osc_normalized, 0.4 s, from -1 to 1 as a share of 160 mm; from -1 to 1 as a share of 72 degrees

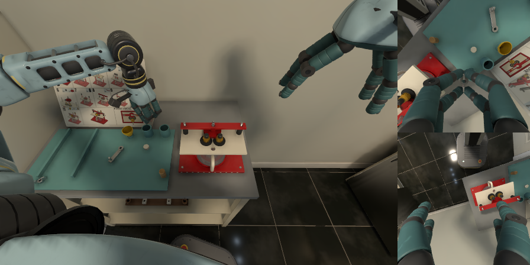R 403 -118 420, 0 0 -100, 0 100 0, 112, tips 19 -66 131, 19 66 131, -19 66 131, -19 -66 131. L 436 302 200, 1 0 -100, 40 92 0, 0, tips 19 8 130, 19 -7 131, -19 -7 131, -19 7 131. Base. Camera 126 24 585, 60 19 -78, 30 -95 0

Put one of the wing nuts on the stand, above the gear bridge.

[0.000, -0.002, 0.000, 0.000, 0.000, 0.000, -1.00, 0.000, 0.000, 0.000, 0.000, 0.000, 0.000, 0.000, 0.000, 0.000, 0.000, 0.000, 0.000, 0.113, -0.469, 0.260, -0.001, 0.004, -0.164, 1.00, 0.000, 0.000, 0.000, 0.000, 0.000, 0.000, 0.000, 0.000, 0.000, 0.000, 0.000, 0.000, 0.000, 0.000, 0.000]
